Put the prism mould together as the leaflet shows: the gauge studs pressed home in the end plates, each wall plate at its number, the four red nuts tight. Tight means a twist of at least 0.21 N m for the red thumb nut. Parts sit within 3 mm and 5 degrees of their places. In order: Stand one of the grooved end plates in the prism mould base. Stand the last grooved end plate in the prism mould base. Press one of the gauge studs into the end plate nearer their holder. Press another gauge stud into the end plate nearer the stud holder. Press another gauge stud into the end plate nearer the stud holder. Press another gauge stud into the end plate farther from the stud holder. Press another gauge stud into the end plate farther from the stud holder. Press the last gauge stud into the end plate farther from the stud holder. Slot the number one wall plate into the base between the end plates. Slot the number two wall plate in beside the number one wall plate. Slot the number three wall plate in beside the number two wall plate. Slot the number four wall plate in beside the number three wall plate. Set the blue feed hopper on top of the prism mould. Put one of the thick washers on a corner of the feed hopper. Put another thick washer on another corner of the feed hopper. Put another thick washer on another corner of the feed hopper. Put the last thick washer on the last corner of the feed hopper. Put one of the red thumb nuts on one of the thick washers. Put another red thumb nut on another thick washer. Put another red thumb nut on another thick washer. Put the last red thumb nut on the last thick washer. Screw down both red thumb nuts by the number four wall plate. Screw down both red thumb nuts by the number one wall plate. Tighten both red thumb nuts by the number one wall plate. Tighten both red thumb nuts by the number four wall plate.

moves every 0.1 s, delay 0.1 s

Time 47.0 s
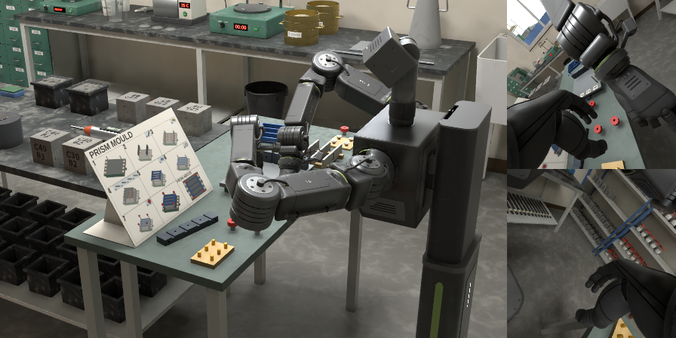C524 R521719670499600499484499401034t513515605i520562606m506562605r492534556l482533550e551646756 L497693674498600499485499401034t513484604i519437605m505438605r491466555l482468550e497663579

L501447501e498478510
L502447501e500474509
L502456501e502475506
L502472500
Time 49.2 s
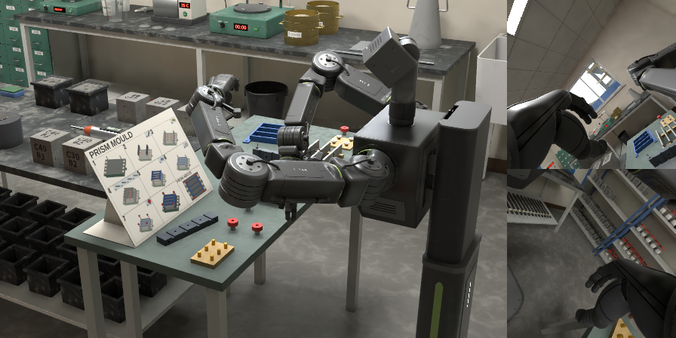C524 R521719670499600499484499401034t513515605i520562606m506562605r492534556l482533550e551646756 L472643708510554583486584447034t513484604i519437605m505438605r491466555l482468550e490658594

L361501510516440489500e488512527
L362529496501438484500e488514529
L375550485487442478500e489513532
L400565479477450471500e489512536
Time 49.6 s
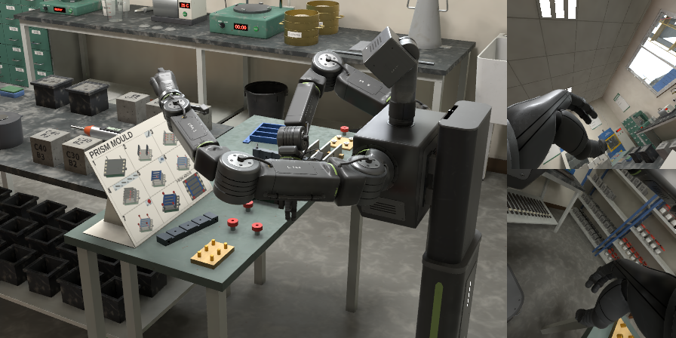C524 R521719670499600499484499401034t513515605i520562606m506562605r492534556l482533550e551646756 L425647709462548579531587462034t513484604i520437605m505438605r491466555l482468550e486660603

L434573480470463464500e490511539
L468575485468477459500e493510538
L498572490469492456500e495508537
L518563492474504458500e496506532
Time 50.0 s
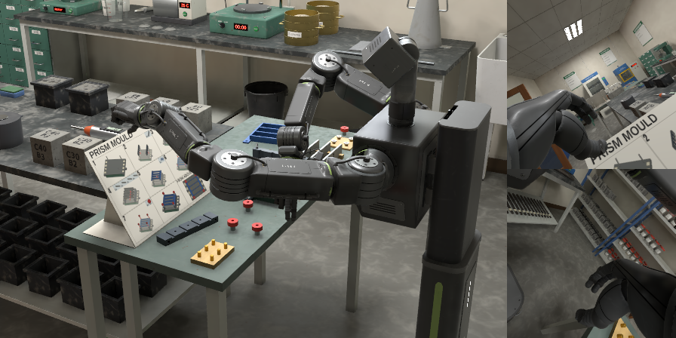C524 R521719670499600499484499401034t513515605i520562606m506562605r492534556l482533550e551646756 L408670702465581547571555457034t513484604i520437605m505438605r491466555l482468550e484663611

L528551491480512462500e497507527
L528536489487516468500e499506521
L525525489494517475500e499507515
L519515490498516481500e500505513
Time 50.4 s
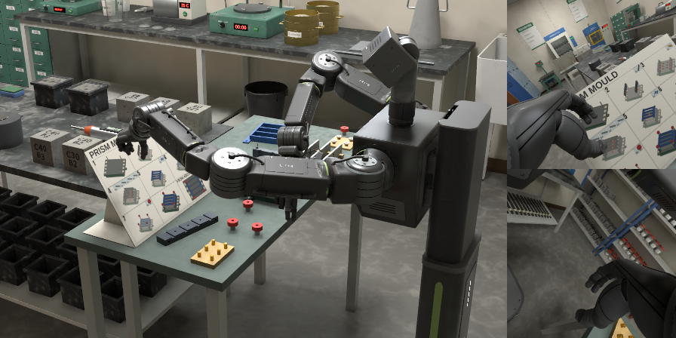C524 R521719670499600499484499401034t513515605i520562606m506562605r492534556l482533550e551646756 L418688698512595528578508438034t513484604i520437605m505438605r491466555l482468550e483666620

L514509492501512487500
L509504495501508492500
hold
hold
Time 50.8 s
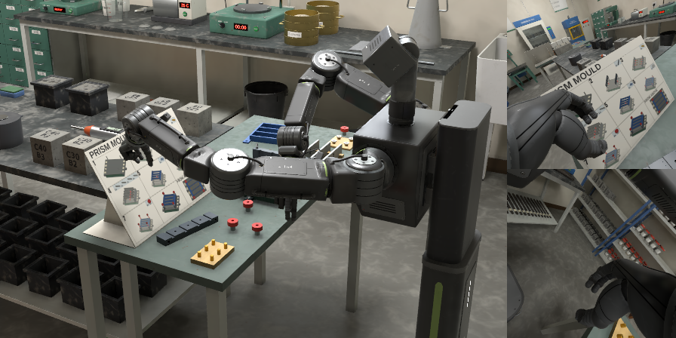C524 R521719670499600499484499401034t513515605i520562606m506562605r492534556l482533550e551646756 L421691696526593527571500430034t513484604i520437605m505438605r491466555l482468550e483667622

hold
L502499500
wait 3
R499500502500503500500t500497500i500504500m500503500 L504506499t500504500i500496500m500496500
R495501505499506500500t500492500i500509500m500509500 L506514498t500509500i500491500m500491500
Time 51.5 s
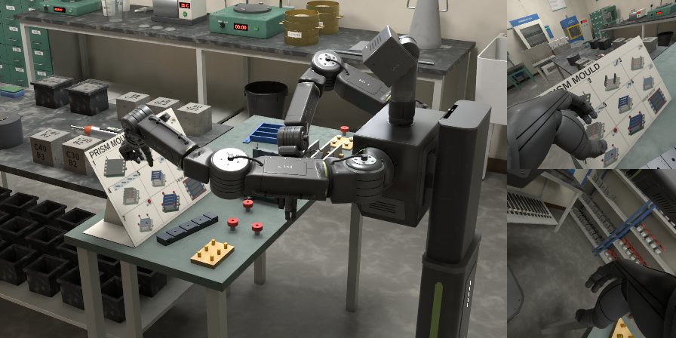C524 R521719670499600499484499401034t513515605i520562606m506563605r492534556l482533550e551646756 L421691696527593526571500429034t513484604i520437605m505438605r491466555l482468550e483667622

R489503509498512500500t500492500i500509500 L509528496
R484504512498516500500 L511540494
R481505514498520499500 L514551493
R479506516498523499500 L516557492e504528476
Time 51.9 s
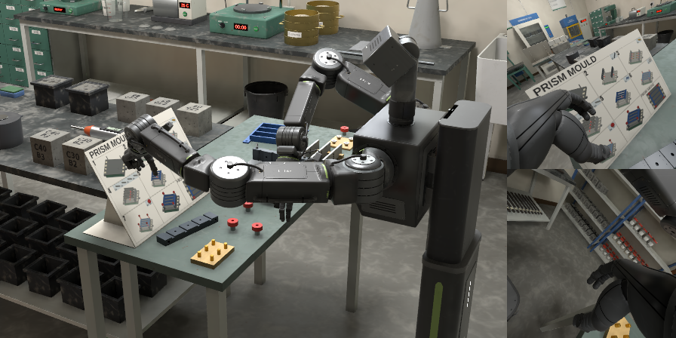C524 R517720673499600498471497404051t513508605i520571606m506571605r492534556l482533550e552641754 L424701694526593526571500430051t513492604i520429605m505429605r491466555l482468550e483674616

R477505517497524499500 L517560491e505526477
R476505518497525500500 L517561491e506525480
R475505519497525500500 L517558492
R475505520498525500500 L515553494
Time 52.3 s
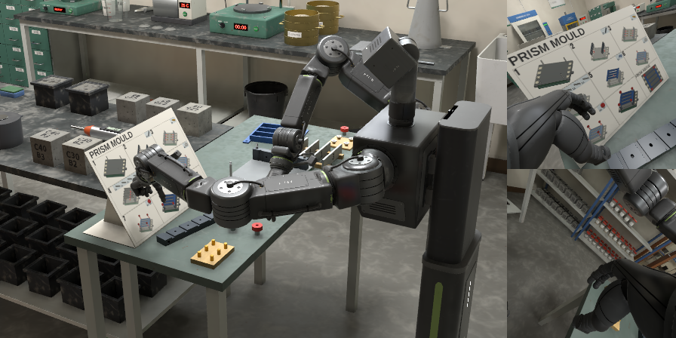C524 R509722678500600494446495416051t513507605i520572606m506571605r492534556l482533550e554629743 L429721692526593526571500430052t513493604i520429605m505429605r491466555l482468550e485683608

R475506519498525500500 L512542495
R476506518498525500500 L510531496
R476506518498524500500 L506517497
R476506518498524500500e494500483 L504507499500500501500
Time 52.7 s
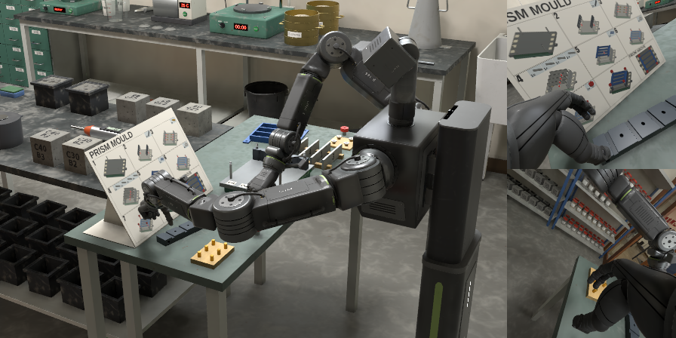C524 R500724684499600491424493435051t513507605i520572606m506571605r492534556l482533550e553625734 L432735690527593527571500430052t513493604i520429605m505429605r491466555l482468550e486688606

R477506518497524499500e493503485
R477506517497525499500e493504486
R477506517497525499500e492505485
R477506516498525499500e491507487 L501499500
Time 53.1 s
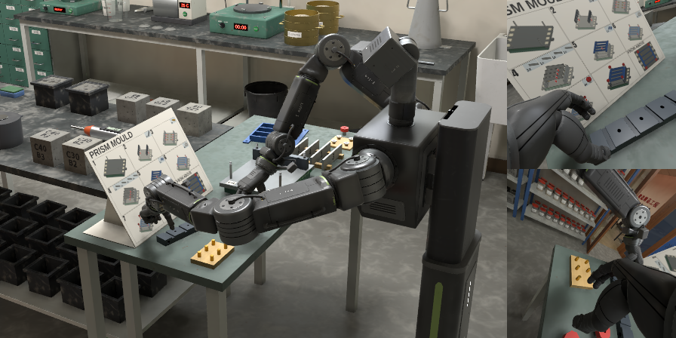C524 R492726690497599489409493459051t513507605i520572606m506571605r492534556l482533550e552626730 L432736690526593526571500430052t513493604i520429605m505429605r491466555l482468550e486688605

R478507516498524499500e491509492
R478507516498524499500e490512496
R478507517497524499500e490513499
R478507517497524499500e490515500
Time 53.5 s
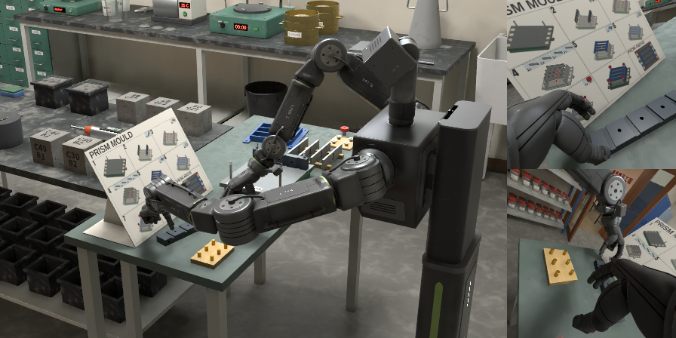C524 R483728695495599487401493486051t513507605i520572606m506571605r492534556l482533550e549629728 L432736690526593526571500430052t513493604i520429605m505429605r491466555l482468550e486688605

R477506516497524500500e490516500
R477506516497524499500e489517499
R477506516497525499500e489517499
R478506516497525499500e489519500
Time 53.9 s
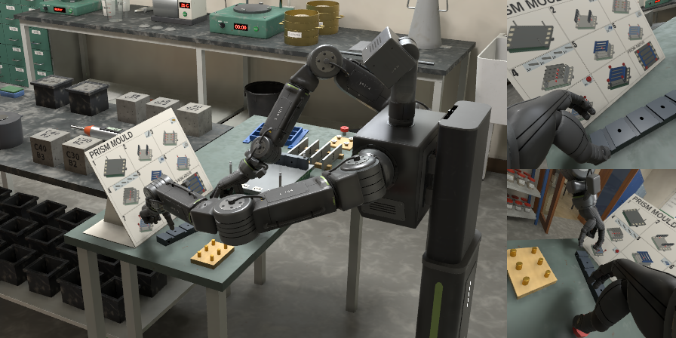C524 R475730701492599485401494514051t513507605i520572606m506571605r492534556l482533550e546633728 L432736690526593526571500430052t513493604i520429605m505429605r491466555l482468550e486688605

R478506516497524500500e489522504
R478506516497524500500e489525509
R477507517498524499500e488530513
R477507517497524499500e488535515
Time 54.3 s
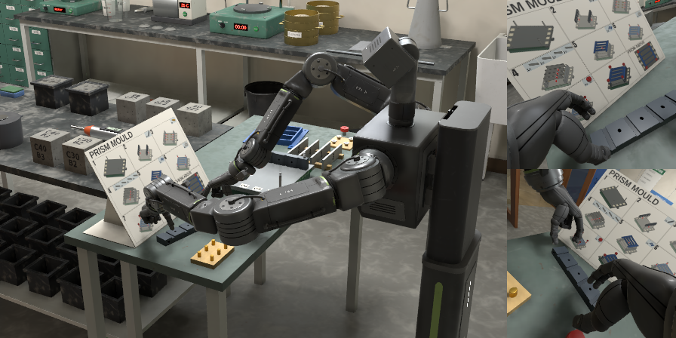C524 R467733706489598484409496541051t513507605i520572606m506571605r492534556l482533550e542641730 L432736690526593526571500430052t513493604i520429605m505429605r491466555l482468550e486688605

R478506517497524499500e489536513
R480506516498522500500e490535509
R484504513498518500500e493529507
R490503509499513500500e494523503
